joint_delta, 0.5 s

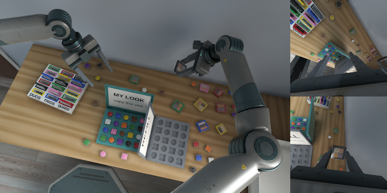R joints 87 54 -89 69 -70 74 -68, 726 -412 226, 15 40 -91, 98 -19 8, 57. L joints 89 18 -88 87 106 -73 113, 607 -69 254, -15 -40 -91, 73 -66 17, 88. Torso joints 711. Camera 251 -254 978, 38 -2 -93, 14 -99 7

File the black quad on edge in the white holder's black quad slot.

R517541494590570467774489 L506424521388565521637500 T499
